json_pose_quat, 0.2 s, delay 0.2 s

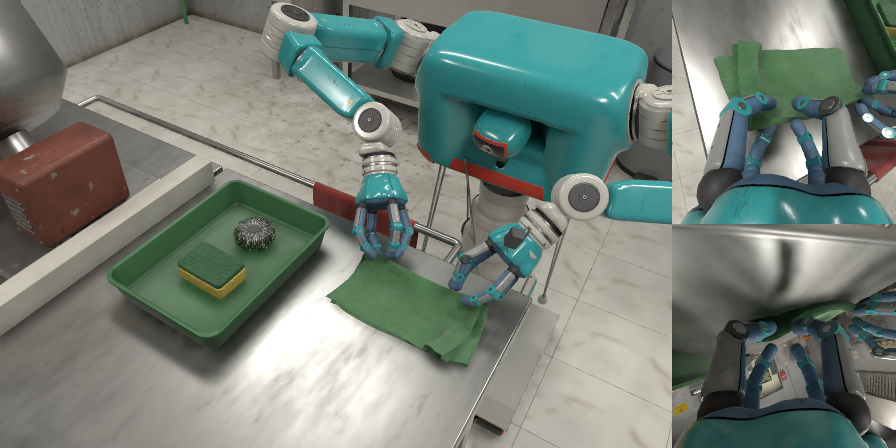R 579 -31 40, 62 46 -64, 28 63 72, 27, tips 0 -20 123, 20 0 123, 0 20 123, -20 0 123. L 585 112 39, 64 -45 -63, 28 -63 73, 28, tips 0 20 123, 20 0 123, 0 -21 123, -20 0 124. Camera 1172 270 672, -63 -42 -65, -55 83 0
{"right": {"position": [0.579, -0.031, 0.040], "rotation": [0.254, 0.261, 0.867, 0.340], "gripper": 0.027, "thumb": [0.000, -0.020, 0.123], "index": [0.020, 0.000, 0.123], "middle": [0.000, 0.020, 0.123], "ring": [-0.020, 0.000, 0.123]}, "left": {"position": [0.585, 0.112, 0.039], "rotation": [0.341, 0.862, 0.265, 0.264], "gripper": 0.028, "thumb": [0.000, 0.020, 0.123], "index": [0.020, 0.000, 0.123], "middle": [0.000, -0.021, 0.123], "ring": [-0.020, 0.000, 0.124]}}

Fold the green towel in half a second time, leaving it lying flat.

{"right": {"position": [0.582, -0.031, 0.053], "rotation": [0.132, 0.306, 0.893, 0.302], "gripper": 0.026, "ring": [-0.020, 0.000, 0.122]}, "left": {"position": [0.587, 0.113, 0.051], "rotation": [0.299, 0.891, 0.310, 0.140], "gripper": 0.026}}
